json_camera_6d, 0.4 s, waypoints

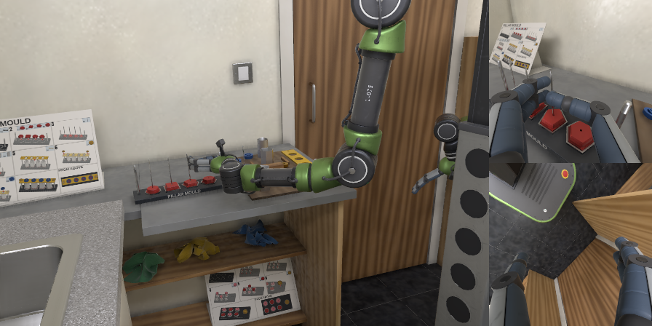R 628 110 1266, -20 86 48, -89 -37 28, 126, tips 0 -75 146, 12 74 147, -12 74 147. L -148 -15 1319, -73 -17 66, 68 -28 68, 0, tips 0 -22 124, 12 -38 146, -12 -38 147. Base. Camera 1384, -6 -94 -33
{"right": {"position": [0.628, 0.110, 1.266], "rotation": [-0.412, 0.368, -0.834, -0.889, -0.365, 0.278], "gripper": 0.126, "thumb": [0.000, -0.075, 0.146], "index": [0.012, 0.074, 0.147], "middle": [-0.012, 0.074, 0.147]}, "left": {"position": [-0.148, -0.015, 1.319], "rotation": [-0.066, -0.946, -0.316, 0.677, -0.275, 0.683], "gripper": 0.000, "thumb": [0.000, -0.022, 0.124], "index": [0.012, -0.038, 0.146], "middle": [-0.012, -0.038, 0.147]}, "base": [0.000, 0.000, 0.000]}

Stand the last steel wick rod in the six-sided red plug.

{"right": {"position": [0.629, 0.110, 1.266], "rotation": [-0.412, 0.368, -0.834, -0.889, -0.365, 0.278], "gripper": 0.126, "thumb": [0.000, -0.075, 0.146], "index": [0.012, 0.074, 0.147], "middle": [-0.012, 0.074, 0.147]}, "left": {"position": [-0.016, -0.033, 1.363], "rotation": [-0.187, -0.973, -0.137, 0.647, -0.227, 0.728], "gripper": 0.000, "thumb": [0.000, -0.022, 0.124], "index": [0.012, -0.038, 0.147], "middle": [-0.012, -0.038, 0.147]}, "base": [0.000, 0.000, 0.000]}
